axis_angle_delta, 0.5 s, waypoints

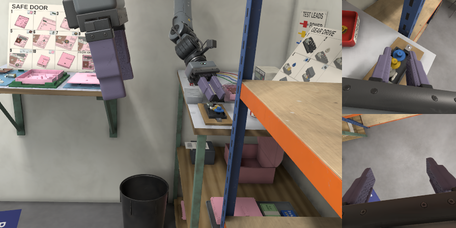R 420 -477 1026, 20 6 -98, 34 -94 1, 94. L 465 71 869, 62 -57 -54, -68 -74 0, 29. Base. Camera 625 -873 1136, -29 90 -34, 95 32 5

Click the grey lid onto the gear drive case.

right position: 0.0 0.0 0.0
left position: -10.3 13.6 -1.0; rotation: 0.04 0.03 -1.00 26.1; gripper: 6.7
base: 0.0 0.0 0.0
